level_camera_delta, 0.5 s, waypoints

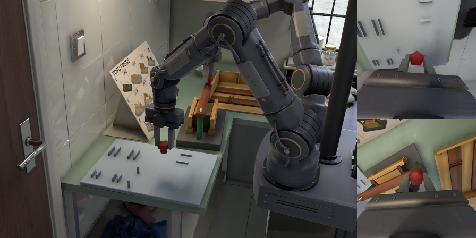R 136 618 1618, -1 100 0, 51 0 86, 35. L -26 666 1161, 0 100 0, 91 0 -42, 35. Base. Camera 1598, 1 45 89, 100 -3 0

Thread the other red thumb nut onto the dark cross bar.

R500502499500500500497 L560448606499487500497 B500500500
